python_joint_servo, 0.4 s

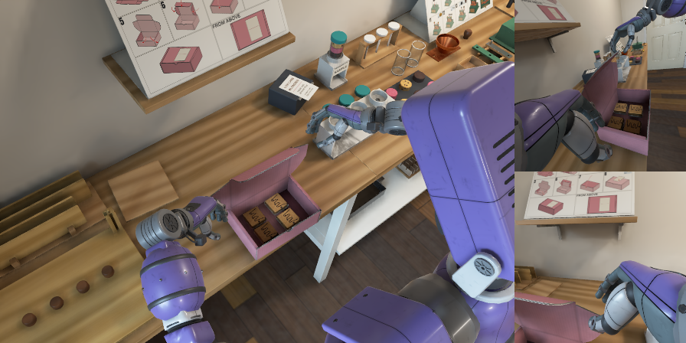R joints 58 62 -55 115 45 -39 75, 514 -158 235, 22 58 -79, 98 -12 19, 32, tips 14 24 125, 21 70 126, 4 70 125, -12 71 122. L joints 51 42 -31 83 91 -76 -30, 483 179 160, -21 -29 -93, -61 78 -11, 32, tips 15 -23 125, 21 -70 125, 4 -70 125, -12 -71 122. Torso joints 526. Base. Camera 19 439 1121, 46 -37 -81, -61 -79 2
right.servo_j([1.020, 1.090, -0.967, 2.007, 0.791, -0.688, 1.305])
right.gripper.move(0.032)
right.move_thumb(0.014, 0.024, 0.125)
right.move_index(0.021, 0.070, 0.126)
right.move_middle(0.004, 0.070, 0.125)
right.move_ring(-0.012, 0.071, 0.122)
left.servo_j([0.884, 0.730, -0.534, 1.444, 1.590, -1.319, -0.516])
left.gripper.move(0.032)
left.move_thumb(0.015, -0.023, 0.125)
left.move_index(0.021, -0.070, 0.125)
left.move_middle(0.004, -0.070, 0.125)
left.move_ring(-0.012, -0.071, 0.122)
torso.move(0.526)
base.move(0.000, 0.000, 0.000)

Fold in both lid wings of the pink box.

right.servo_j([1.103, 1.044, -1.060, 1.689, 1.471, -0.564, 0.777])
right.move_thumb(0.015, 0.024, 0.124)
right.move_index(0.021, 0.071, 0.126)
right.move_middle(0.003, 0.071, 0.126)
left.servo_j([0.828, 0.757, -0.447, 1.461, 1.575, -1.162, -0.113])
left.move_thumb(0.015, -0.023, 0.124)
